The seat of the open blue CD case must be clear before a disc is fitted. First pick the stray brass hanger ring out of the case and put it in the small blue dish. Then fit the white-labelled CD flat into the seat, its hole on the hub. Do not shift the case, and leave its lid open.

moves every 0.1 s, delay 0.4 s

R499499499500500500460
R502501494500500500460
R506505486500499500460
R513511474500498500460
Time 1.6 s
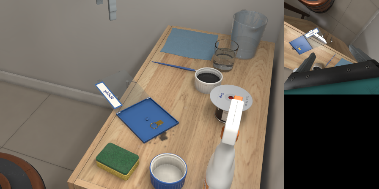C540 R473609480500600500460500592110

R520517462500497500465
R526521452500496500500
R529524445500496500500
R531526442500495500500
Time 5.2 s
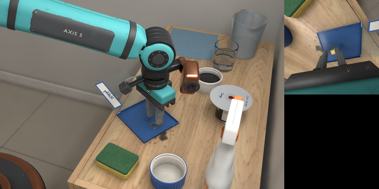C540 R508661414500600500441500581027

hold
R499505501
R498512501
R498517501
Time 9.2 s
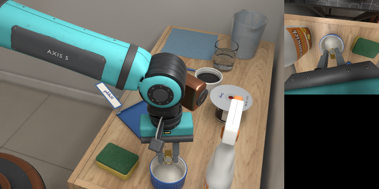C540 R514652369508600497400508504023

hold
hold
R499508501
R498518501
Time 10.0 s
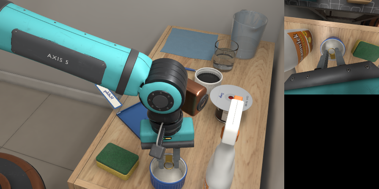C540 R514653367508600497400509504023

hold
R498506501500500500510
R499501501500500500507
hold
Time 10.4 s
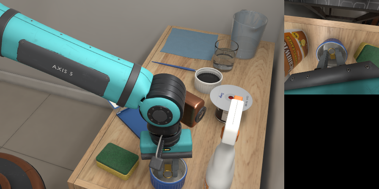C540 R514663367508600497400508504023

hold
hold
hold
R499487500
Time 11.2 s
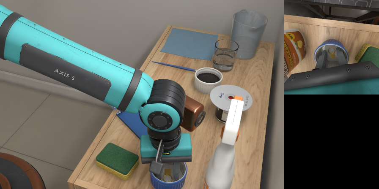C540 R514665367508600497400508504030

R501427521500501495500
R504432535500503489500
R506439547499505484500
R507452558499507480500
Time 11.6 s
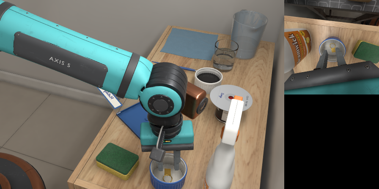C540 R514653368508600497400508504026

R508464565499508477500
R509476568499508476500
R510483569498508475500
R509488568497508474500
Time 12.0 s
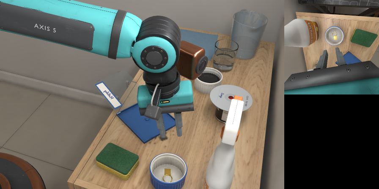C540 R516633378518598496402519507026

R509490567497508474500
R508491565497508474500
R508491565496507474500
R508492565495507475500
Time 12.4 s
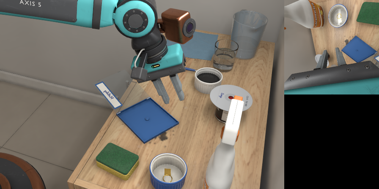C540 R519625397541591491410542514026

R510493565494507475500
R515502562494508475500
R523513555494508475500
R532529537494508476500
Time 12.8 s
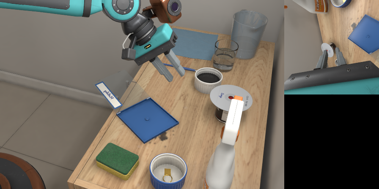C540 R522623417561577482425564519026

R538542517494507477500
R541550499494506481500
R540552490495504485500
R534546487
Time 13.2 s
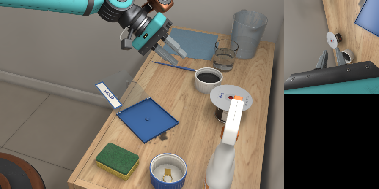C540 R528624434576558471445582519026

R526536489
R515523492
hold
R502504498500500499500
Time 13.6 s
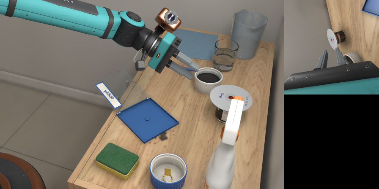C540 R541641435584539462464592516026

hold
hold
hold
hold
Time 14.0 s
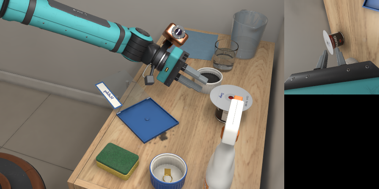C540 R545647433584538462466593516026

R505501496
R511504492
R517507489
R519508488
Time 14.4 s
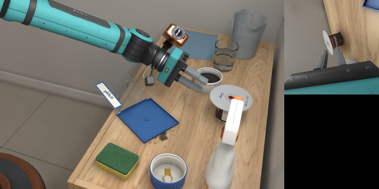C540 R545647433585537462466593516026

R517507489
R514505492
R509502495
hold
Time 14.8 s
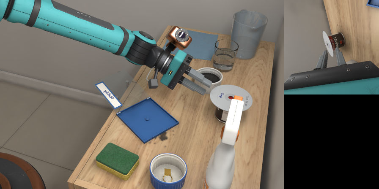C540 R549649430585538462466593516026

hold
hold
R499499500500500500474
hold
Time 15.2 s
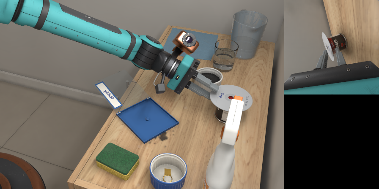C540 R553650428585538462466593516026

hold
hold
hold
hold
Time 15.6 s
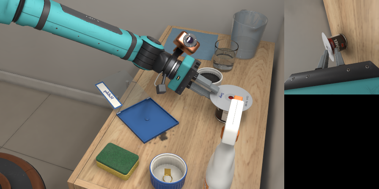C540 R553650428585537462466593516006

R501490499
R502478498
R504460497
R501449497501500502500
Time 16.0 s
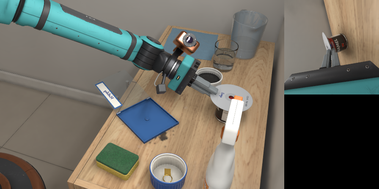C540 R553650428585536462467593515005

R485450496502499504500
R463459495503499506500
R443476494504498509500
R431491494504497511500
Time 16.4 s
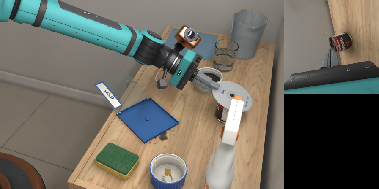C540 R554644428585537462467593515001

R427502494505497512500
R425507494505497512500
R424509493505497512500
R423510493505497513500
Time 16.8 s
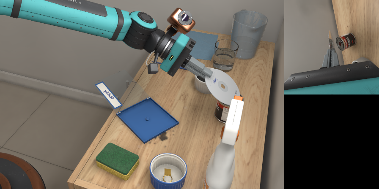C540 R544632426583543464461590518003

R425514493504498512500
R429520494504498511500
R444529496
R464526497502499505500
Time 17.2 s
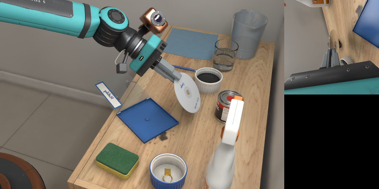C540 R519635424577556470448583521006

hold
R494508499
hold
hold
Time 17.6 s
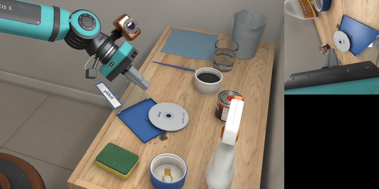C540 R502641423573563473441578522000

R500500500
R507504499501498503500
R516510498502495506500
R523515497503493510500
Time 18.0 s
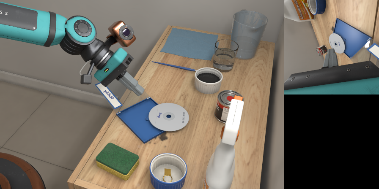C540 R499644423572564473440577523000

R527519497504491512500
R528520497504490514500
R528521498504489515500
R527526498503489515500
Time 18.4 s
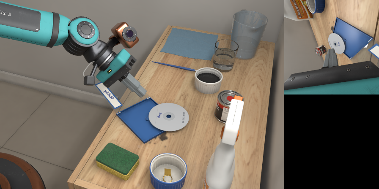C540 R502646423570567476437574522000

R524530498503490514500
R518531498502492510500
R511528499
R505521499
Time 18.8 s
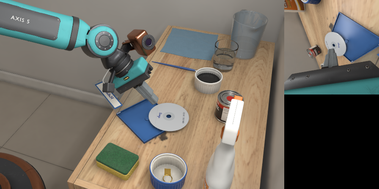C540 R511653422560579487423562517000

R501515500
hold
hold
R497501500
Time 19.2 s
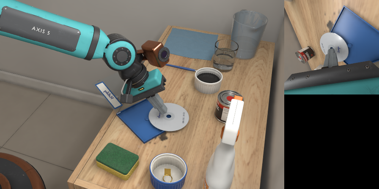C540 R516662421554584492417555513000

R495500499
R493500499
R491500499
hold
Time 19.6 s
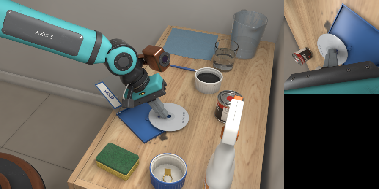C540 R516665421554584492417554512000

hold
hold
hold
R494500500
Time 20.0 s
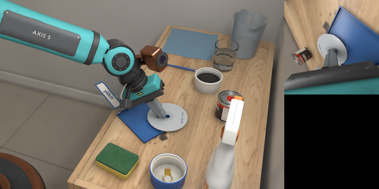C540 R514665421554584492417555512000

R489500499
R482501499
R479501499
R476502499
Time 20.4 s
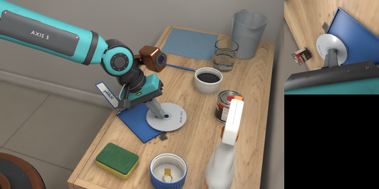C540 R514665421554584492417555512000

R476502498
R477503498
R479503498
R483503499
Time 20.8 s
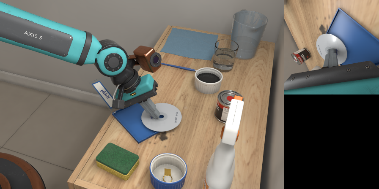C540 R509665421554584492417555512000

R486503499
R490503500
hold
hold
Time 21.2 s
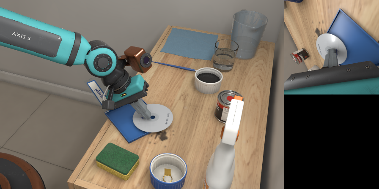C540 R503665420555583492418555512000

hold
hold
hold
hold
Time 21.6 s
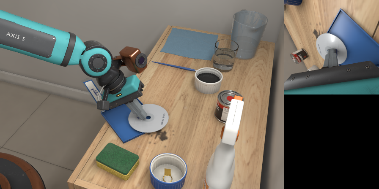C540 R501665420554583492417555512000

R501502500
R503502500
R506502500
R509502500
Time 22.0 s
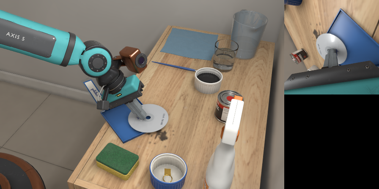C540 R501665420554583492417555512000

hold
hold
hold
hold
